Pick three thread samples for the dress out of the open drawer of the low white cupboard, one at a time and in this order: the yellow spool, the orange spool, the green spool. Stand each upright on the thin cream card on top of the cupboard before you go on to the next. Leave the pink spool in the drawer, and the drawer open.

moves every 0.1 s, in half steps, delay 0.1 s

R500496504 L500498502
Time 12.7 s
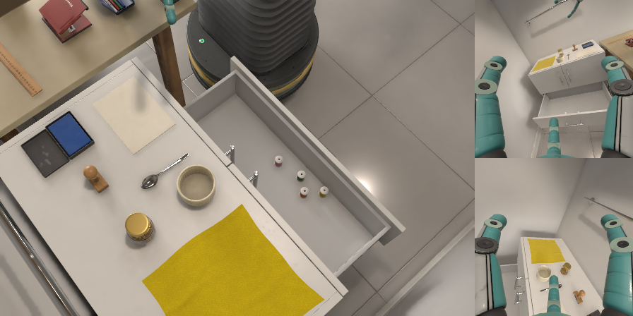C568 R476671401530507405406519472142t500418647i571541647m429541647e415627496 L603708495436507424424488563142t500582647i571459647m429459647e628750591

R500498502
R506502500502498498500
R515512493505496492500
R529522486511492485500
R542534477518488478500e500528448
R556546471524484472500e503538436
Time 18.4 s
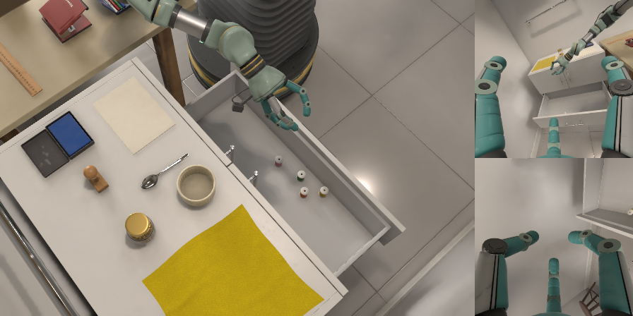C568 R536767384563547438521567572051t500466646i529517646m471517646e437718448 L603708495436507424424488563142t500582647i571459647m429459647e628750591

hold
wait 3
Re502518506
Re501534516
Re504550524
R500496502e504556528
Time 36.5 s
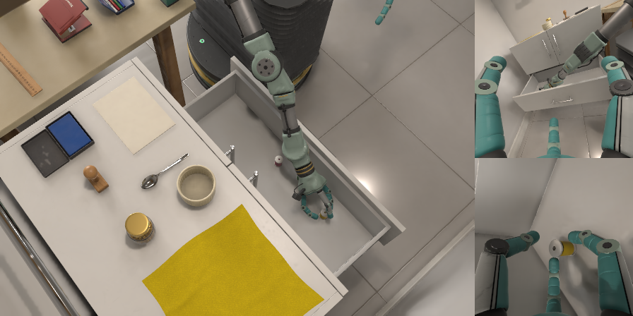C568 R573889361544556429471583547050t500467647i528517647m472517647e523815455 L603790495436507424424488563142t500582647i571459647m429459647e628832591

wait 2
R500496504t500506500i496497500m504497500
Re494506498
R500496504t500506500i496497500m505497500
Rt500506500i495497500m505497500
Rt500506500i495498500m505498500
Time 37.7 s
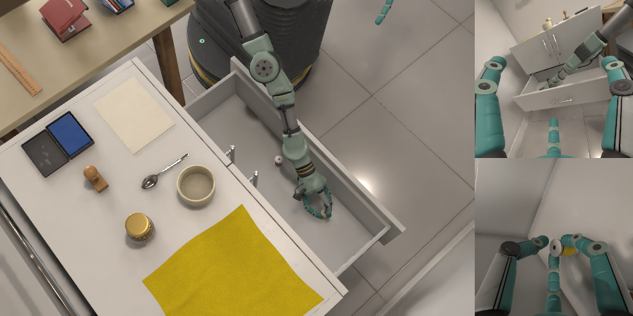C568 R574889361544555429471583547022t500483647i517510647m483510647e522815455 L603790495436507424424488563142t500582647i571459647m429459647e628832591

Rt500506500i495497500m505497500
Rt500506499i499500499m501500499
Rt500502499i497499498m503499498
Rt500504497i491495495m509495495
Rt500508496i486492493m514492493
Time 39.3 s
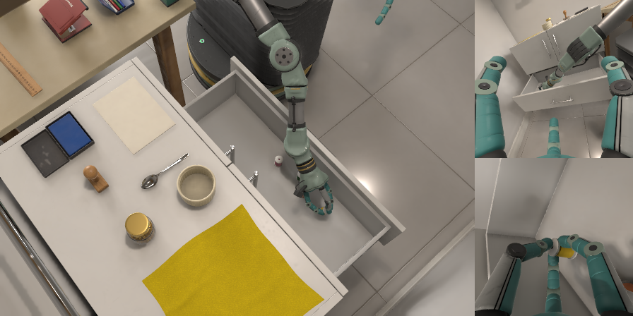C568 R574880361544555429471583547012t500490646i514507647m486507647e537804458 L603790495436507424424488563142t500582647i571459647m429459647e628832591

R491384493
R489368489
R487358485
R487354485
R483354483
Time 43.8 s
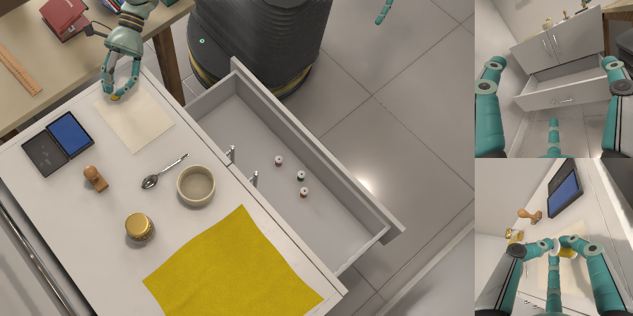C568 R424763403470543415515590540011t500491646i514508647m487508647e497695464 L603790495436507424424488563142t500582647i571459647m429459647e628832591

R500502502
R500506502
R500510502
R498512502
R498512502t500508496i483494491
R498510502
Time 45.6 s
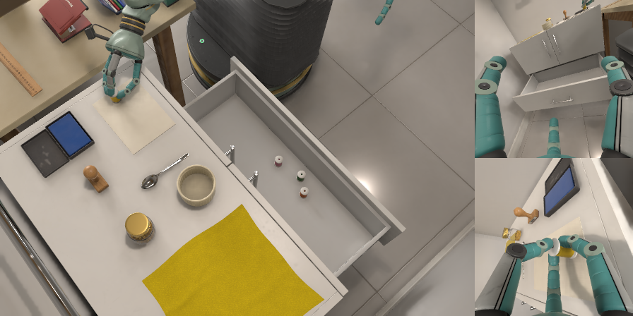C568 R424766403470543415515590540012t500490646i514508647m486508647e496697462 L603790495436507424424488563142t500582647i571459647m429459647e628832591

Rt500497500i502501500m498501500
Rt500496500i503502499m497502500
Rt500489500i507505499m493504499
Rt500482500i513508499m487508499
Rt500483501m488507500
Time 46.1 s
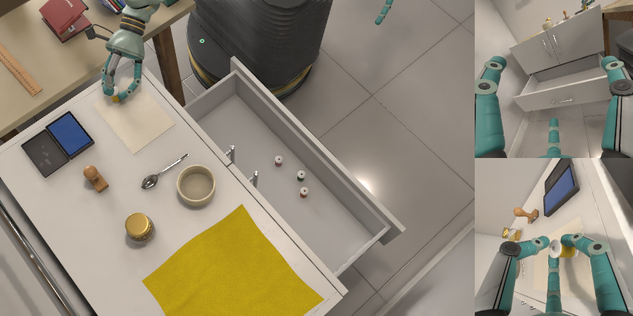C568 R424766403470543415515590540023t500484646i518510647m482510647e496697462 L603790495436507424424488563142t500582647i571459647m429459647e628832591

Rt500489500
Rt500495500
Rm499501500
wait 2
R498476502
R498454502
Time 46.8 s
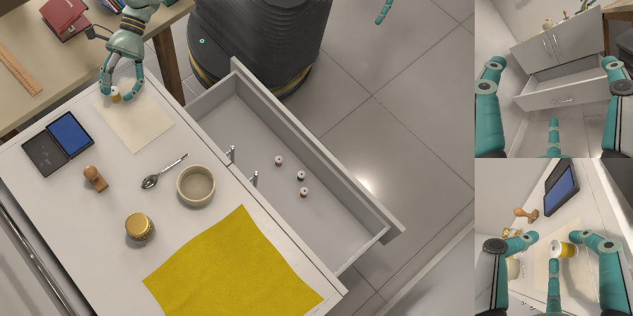C568 R424766403470543415515590540052t500466646i530517646m471517647e496697462 L603790495436507424424488563142t500582647i571459647m429459647e628832591

R500422502
R502404502502498502500
R512402505504496502500
R529414512506494504500t500504500i497499500m503498500
R558440519510490503500t500503500m504498499
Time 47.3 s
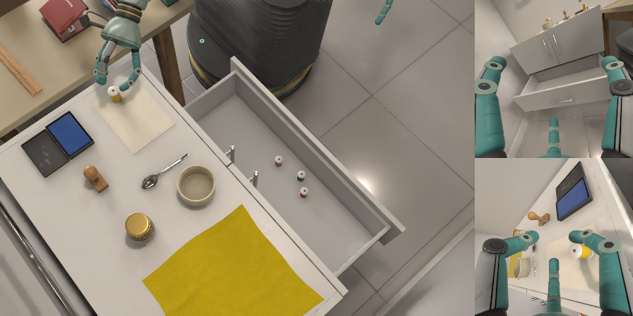C568 R425752403470544415514590541052t500466646i530517646m471517647e500691471 L603790495436507424424488563142t500582647i571459647m429459647e628832591

R584464527514484505500t500506498i492496498m508495497e573490558
R605490534521476508500t500501500i499499500m501499500
R615512537525470510500t500504499i496497499m505497499
R617532533529466512500t500498501i502501501m498501501
R615546527529462514500t500499501m498501501
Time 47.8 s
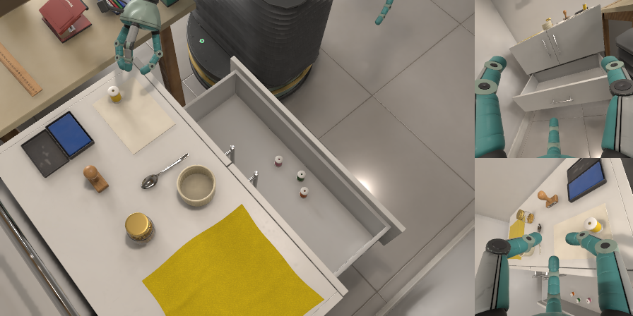C568 R440745408477551417506586551041t500471646i525514645m476514645e513688484 L603790495436507424424488563142t500582647i571459647m429459647e628832591

R608560517529460514500
R601570510527460514500
R594580502525460514500
R590586497523460516500
R585592489521458516500
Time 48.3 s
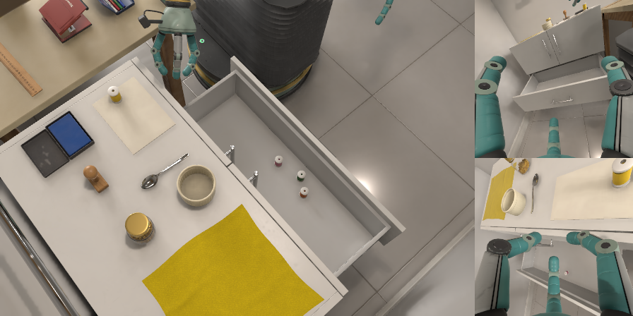C568 R465758412494567426479572566044t500470647i526515646m474515646e525692487 L603790495436507424424488563142t500582647i571459647m429459647e628832591

R581596485521458516500
R579600482519456517500
R574602478517456517500
R572604476515456515500
R570606474515456515500
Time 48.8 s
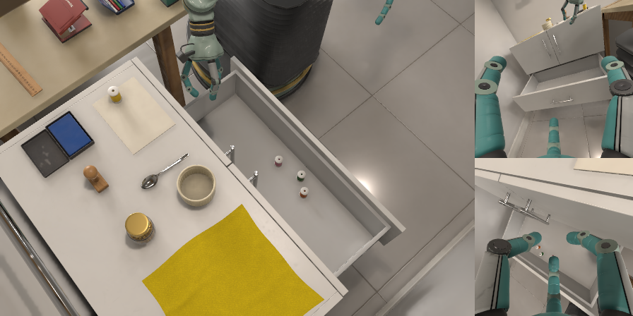C568 R483779409506577437451558565044t500470647i526515646m474515646e533702479 L603790495436507424424488563142t500582647i571459647m429459647e628832591

R568608472513456515500
R566608471511456517500
R564610469509454515500
R564610467509454515500
R562612467507454515500
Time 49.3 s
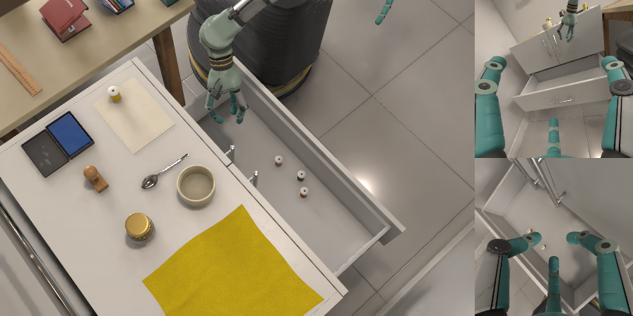C568 R498802403515584448426544550044t500470647i526515646m474515646e539718468 L603790495436507424424488563142t500582647i571459647m429459647e628832591

R564612467505454516500
R564612467503454514500
R566610469503454514500
R568610468503452514500
R570610468501452514500
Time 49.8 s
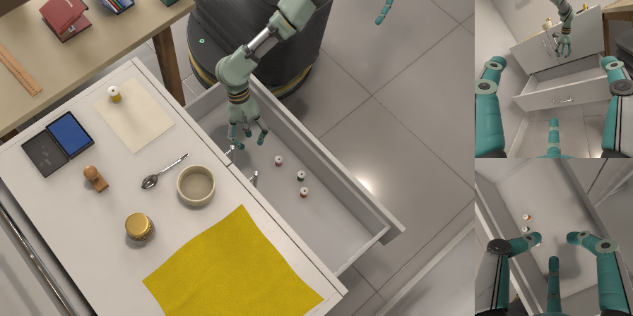C568 R510824397521588458410534527044t500470647i526515646m474515646e544737460 L603790495436507424424488563142t500582647i571459647m429459647e628832591

R572610466499452512500
R572610466497452510500
R574608468497452510500
R576606470497454510500
R578600472495458508500
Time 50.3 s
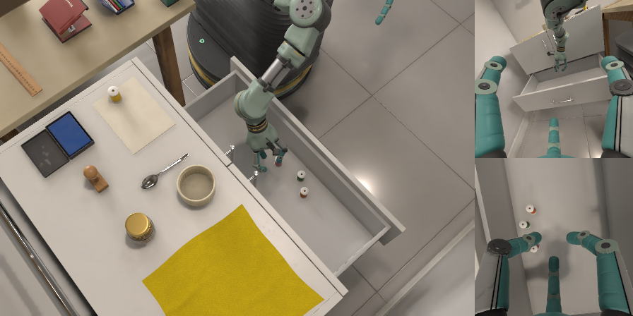C568 R525847390525591466403525494044t500470647i526515646m474515646e547759456 L603790495436507424424488563142t500582647i571459647m429459647e628832591

R578592472494462506500
R580582474494468504500
R582574475496474502500
R581566480496482502500
R575560482498490500500
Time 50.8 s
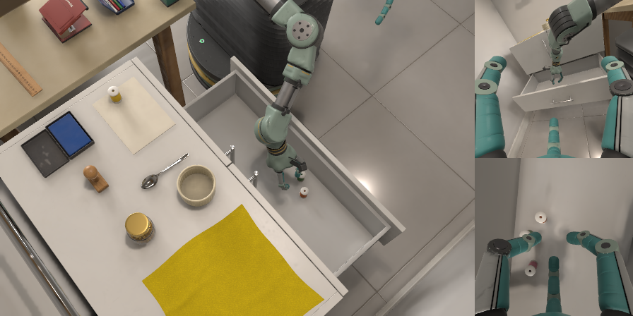C568 R542868384529592472408519466044t500470647i526515646m474515646e546778456 L603790495436507424424488563142t500582647i571459647m429459647e628832591

R563548485498494500500
R551538488
R531522491
hold
hold
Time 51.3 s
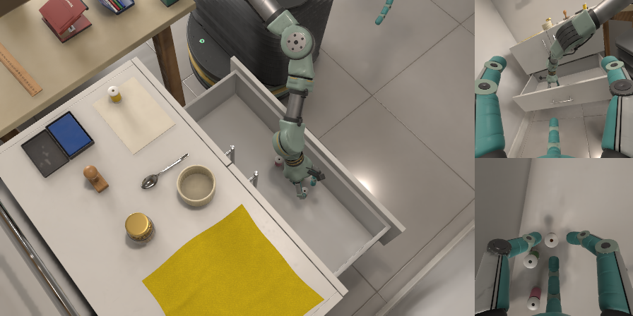C568 R557880380530592473410517460044t500470647i526515646m474515646e542789456 L603790495436507424424488563142t500582647i571459647m429459647e628832591

hold
hold
R496512504
R496530504498500500500
R496546506
R498550504
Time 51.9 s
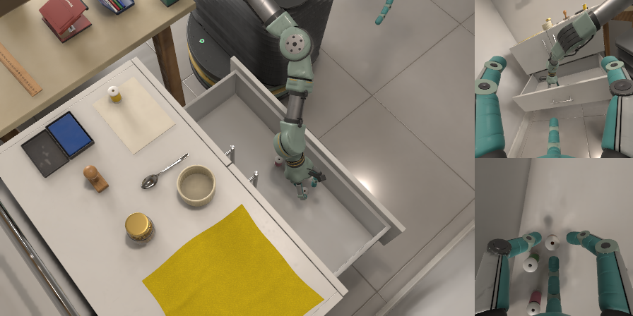C568 R557881380530591473410517460044t500470647i526515646m474515646e542791456 L603790495436507424424488563142t500582647i571459647m429459647e628832591

R498546502498500500500
R498538502t500505500i497498500m503498500
R498524500m504498500
R498514502t500505500i496498500m504498500
Rt500505500i496498500m504498500
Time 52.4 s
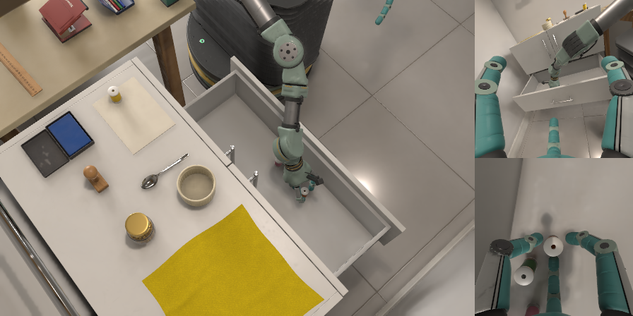C568 R557892380530591472410517459038t500474647i524514646m476514646e537799455 L603790495436507424424488563142t500582647i571459647m429459647e628832591

Rt500505500m504498500
Rt500505500i496498500m504498500
Rt500505500i496498500m504498500
Rt500505500i496498500m504497500
Rt500505500i496498500m504497500
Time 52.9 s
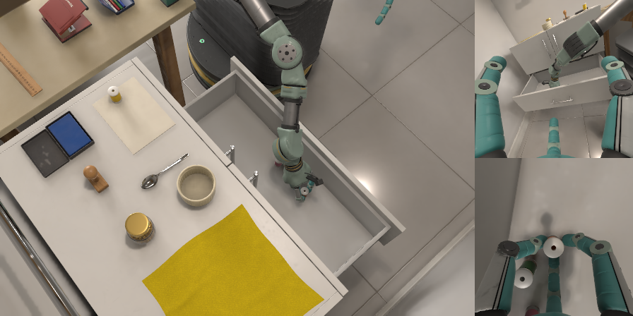C568 R557893380530591472410517459025t500481647i519511646m482511647e537800455 L603790495436507424424488563142t500582647i571459647m429459647e628832591

Rt500505500i496498500m504497500
Rt500505500i496498500m504498500
Rt500501500i501500500m505498500
Rt500504498i496497498m505497498
Rt500508495i490493494m509494494
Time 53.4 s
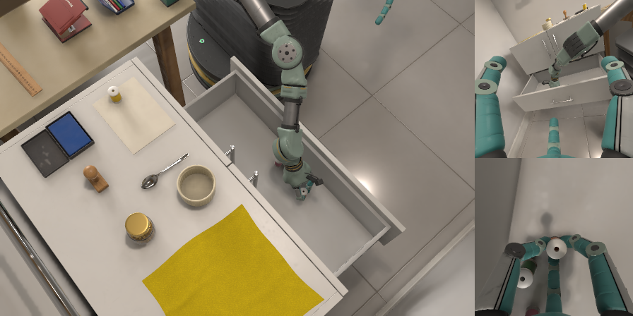C568 R557893380530591472410517459016t500487647i516510647m486508647e537800455 L603790495436507424424488563142t500582647i571459647m429459647e628832591

Rt500511494i485491492m512492492
R498486502
R498466502m511494493
R496442502i487492493m512494493
R488422505
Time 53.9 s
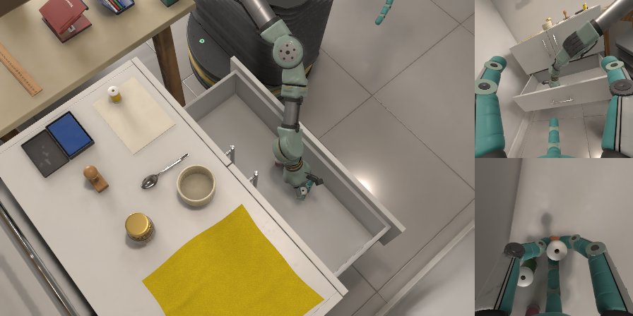C568 R557891380530591472410517459012t500488646i514509646m488506646e538798456 L603790495436507424424488563142t500582647i571459647m429459647e628832591

R479414510
R467412515
R453416520
R444416525
R436414529
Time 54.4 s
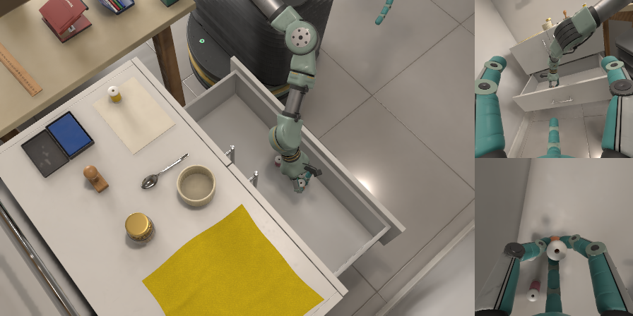C568 R553877382530591471410517459012t500488646i514509646m488506646e546784458 L603790495436507424424488563142t500582647i571459647m429459647e628832591

R428412532
R419408535e508420499
R413402537500502502500e502414496 Le500502496
R411396537502506502500e496412494
R411390537502512500500
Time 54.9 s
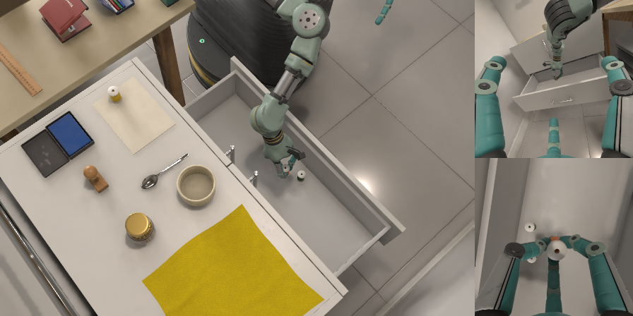C568 R537857388530591471410516459012t500488646i514509646m488506646e550768459 L603790495436507424424488563142t500582647i571459647m429459647e628832591

R412384533502520500500
R416382531502528500500
R420378526502532502500
R424376522502536502500i487491493m512495493
R427374520502536502500
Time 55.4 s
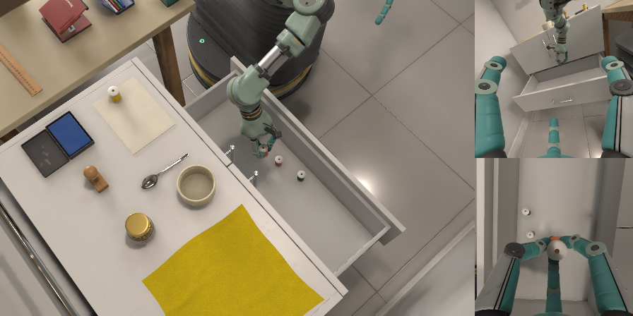C568 R519833395525591468405516473012t500488646i514509646m488506646e548748459 L603790495436507424424488563142t500582647i571459647m429459647e627832591

R429372518502536500500
R433370515502536500500
R435368511502538500500
R437368509502538502500t501508496i489493494m509496495
R437366509502538502500t501506497i491494495m507497496
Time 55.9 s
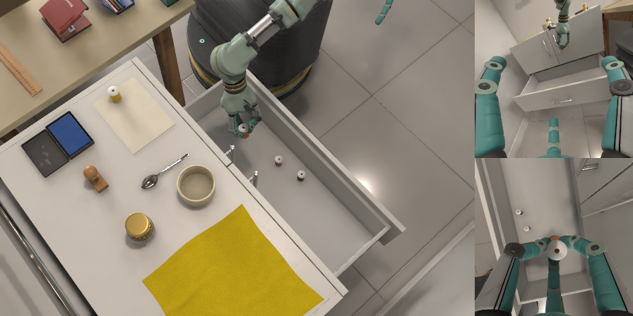C568 R506809398517592464401516496012t500488646i515508646m488507646e545729464 L603790495436507424424488563142t500582647i571459647m429459647e627832591

R434368507502536502500t501506497
R430368506502536500500t501506497m508497496
R424374504502536500500t501506497
R418378503502538500500
R408386499502538502500
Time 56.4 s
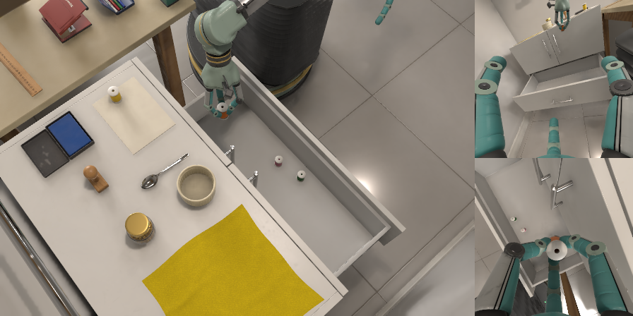C568 R491780400505592462405516525013t500488646i515509646m488507646e538715469 L603790495436507424424488563142t500582647i571459647m429459647e627832591

R397394496502538502500
R387410493502536500500
R379432490502536500500
R370456486502536500500
R364478481502534500500
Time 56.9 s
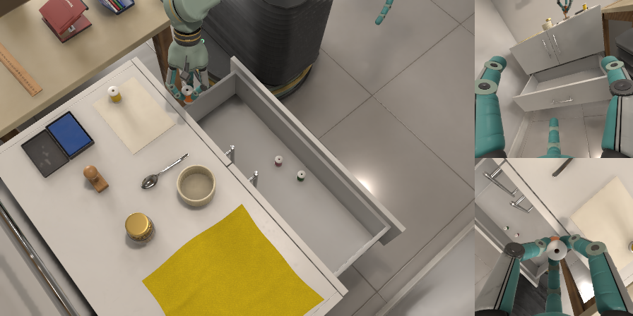C568 R469759399495593464415515550013t500488646i515509646m488507646e525706466 L603790495436507424424488563142t500582647i571459647m429459647e627832591

R362496479502528500500
R368508480502522500500
R388520483500514500500e416512457
R419530488500508500500
R449538494
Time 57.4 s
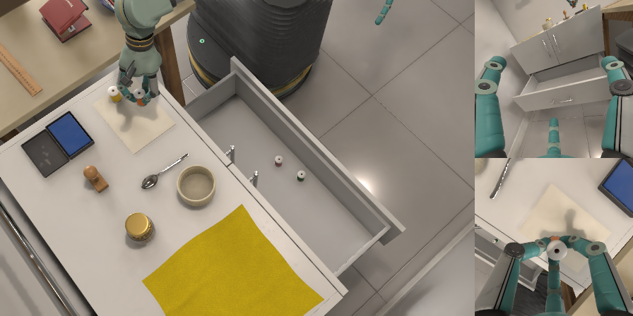C568 R444758395489594467425514565013t500488646i515509646m488507646e505706455 L603790495436507424424488563142t500582647i571459647m429459647e627832591

R476540498
R492534501
R498520502
Rt501506497i490494495m507497497
hold
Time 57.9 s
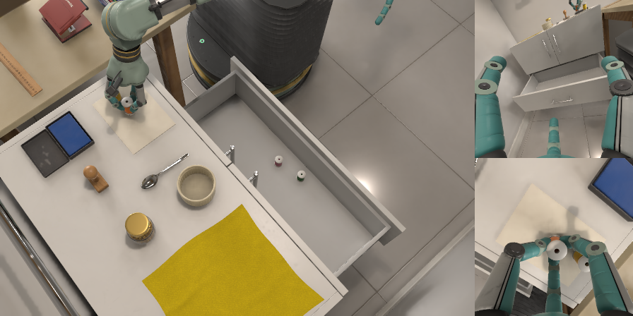C568 R435766394488594467427514567013t500488646i515509646m488507646e501709451 L603790495436507424424488563142t500582647i571459647m429459647e628832591

hold
R500498502
hold
R502498502
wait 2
R500504502
R500510502t501504498i492495496m505498497
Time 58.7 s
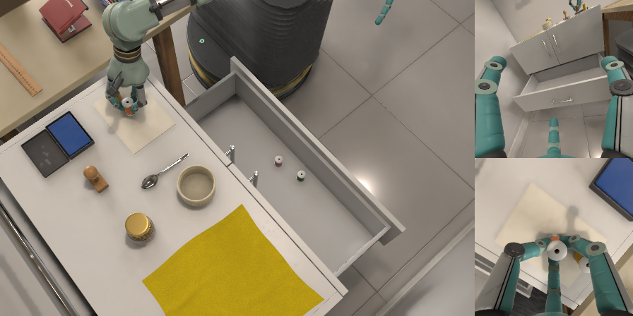C568 R436766394488594467427514567013t500488646i515509646m488507646e501710451 L603790495436507424424488563142t500582647i571459647m429459647e628832591

R500514502t500501499i497498499m502499499
R500514502t500499500i501500500m499500500
Rt500498500i502501500m498501500
Rt500497500i503502500m497502500
Rt500496500i504502500m496503500
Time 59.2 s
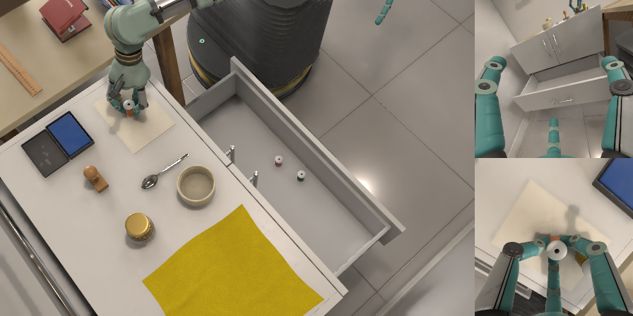C568 R436769394488594467427514567016t500486646i516510646m486507646e502711450 L603790495436507424424488563142t500582647i571459647m429459647e628832591

Rt500487500i510506500m490506500
Rt500487500i508504500
Ri505502500
hold
hold
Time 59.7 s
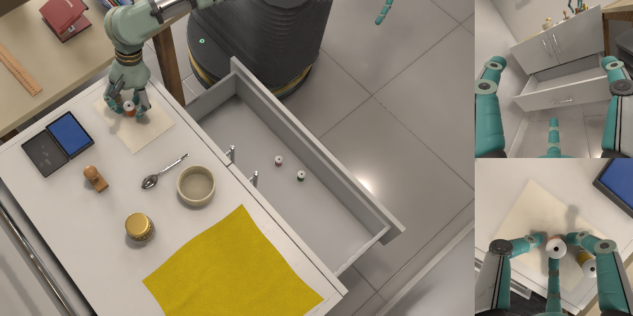C568 R436769394488594467427514567038t500473646i525514646m477513646e502711450 L603790495436507424424488563142t500582647i571459647m429459647e628832591

hold
R500478502m499501500
R500458504
R509438509
R524430518500498500500
R549424534498494500500
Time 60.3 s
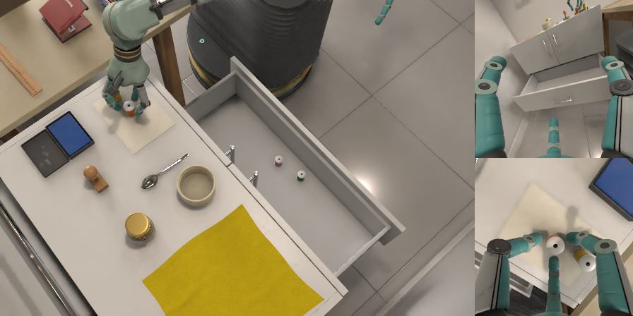C568 R436764394488594467427514567042t500471646i525514646m475515646e501709452 L603790495436507424424488563142t500582647i571459647m429459647e628832591

R572426548498488500500t500497500i502502500m498501500e557458562
R589434559498480500500e568458571
R595446561500474500500e570464573
R597474554500468500500e572478567
R600502542500462500500e571492557
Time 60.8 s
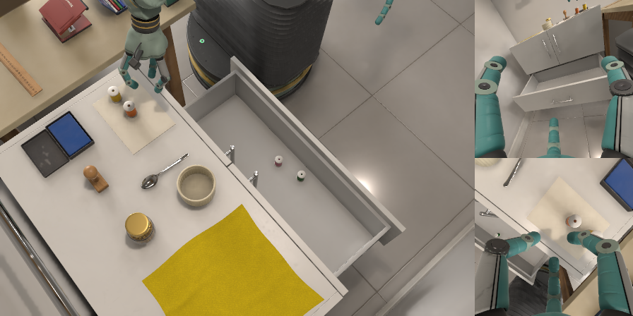C568 R450750403491593465421515559046t500468646i527516646m473515646e512700464 L603790495436507424424488563142t500582647i571459647m429459647e628832591

R601538528498458500500e570508543
R600562516498454500500
R595584506498452500500
R588596501498452500500
R582604493498452500500
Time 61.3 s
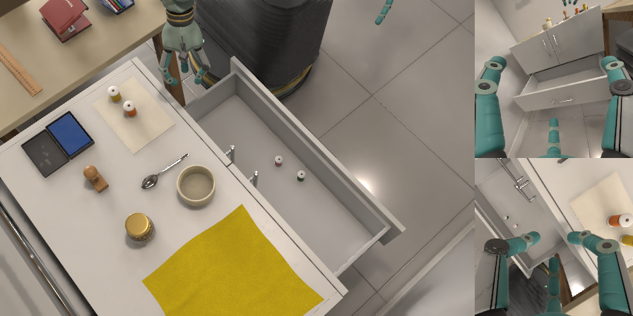C568 R472758408501593463407514533047t500468646i527516646m473516646e526702473 L603790495436507424424488563142t500582647i571459647m429459647e628832591

R577608490498452500500
R571610486498452500500
R569612484498452498500
R567614483498452498500
R565614481498452498500
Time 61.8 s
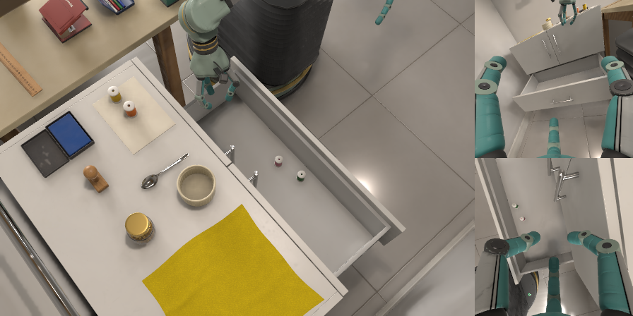C568 R489781406514592464401514499047t500468646i527516646m473516646e534711469 L603790495436507424424488563142t500582647i571459647m429459647e628832591

R565614481498452498500
R567614481498452498500
R569612482498452498500
R569612482498452498500
R569612482498452498500
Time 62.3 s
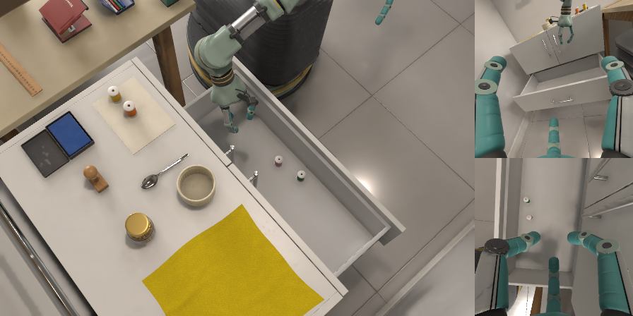C568 R503805402526592470408515465047t500468646i527516646m473516646e537724461 L603790495436507424424488563142t500582647i571459647m429459647e628832591

R569612482498452498500
R571612484498452498500
R573612486498452498500
R573612486498452496500
R575610486498452496500
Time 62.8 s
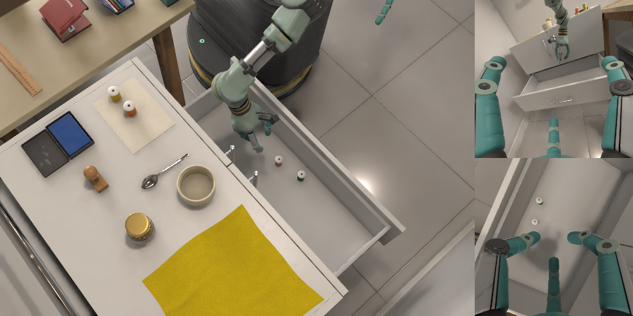C568 R518829398536591480426515435047t500468646i527516646m473516646e540741454 L603790495436507424424488563142t500582647i571459647m429459647e628832591

R575610488498452496500
R577608488498452498500
R575606490498454498500
R576602492498458498500
R574598492498464498500
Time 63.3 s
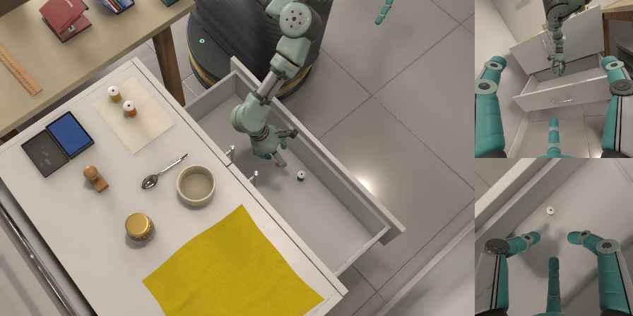C568 R535852396542591493453515413047t500468646i527516646m473516646e541761450 L603790495436507424424488563142t500582647i571459647m429459647e628832591

R572594494498470498500
R568590495500478498500
R562584495500486498500
R552570496
R540552499
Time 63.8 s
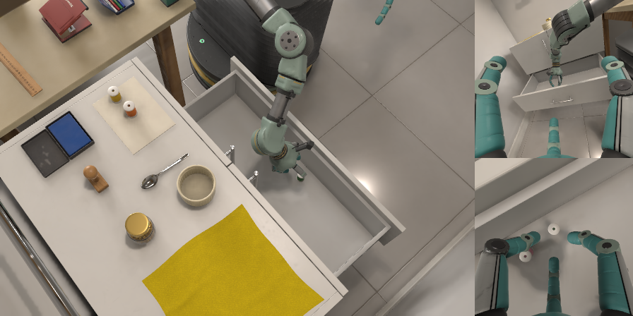C568 R549873394543590502472516405047t500468646i527516646m473516646e538780450 L603790495436507424424488563142t500582647i571459647m429459647e628832591

R524530500
hold
hold
R500498500
hold
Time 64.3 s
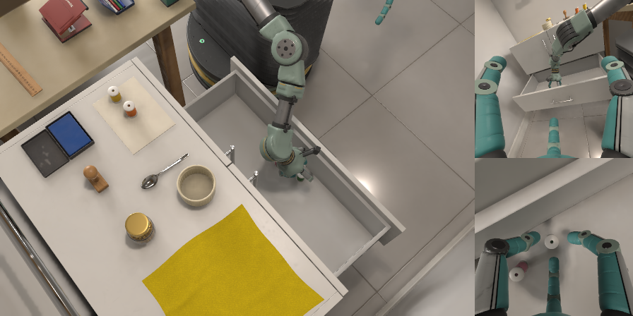C568 R555880394543590503473516405047t500468646i527516646m473516646e537787450 L603790495436507424424488563142t500582647i571459647m429459647e628832591

hold
R498514502498498498500i501500500m499501500
R496530502
R496546502498496498500t500499500
R498548502498498498500
R498544502
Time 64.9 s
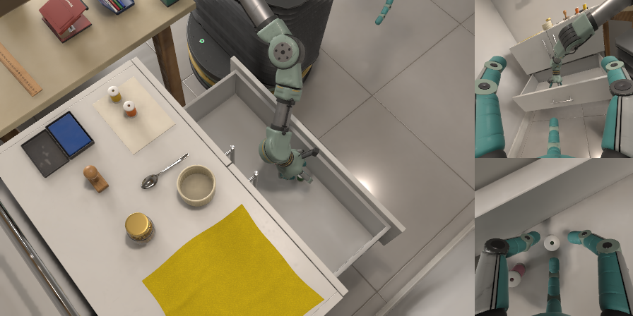C568 R555884394544590502474515405048t500468646i528516646m472516646e535791450 L603790495436507424424488563142t500582647i571459647m429459647e628832591

R498536502t500504500i497498500m503498500
R498524502i496498500
R498514502t500504500m503498500
R500504500t500504500i496498500m503498500
Rt500504500i496498500m503498500
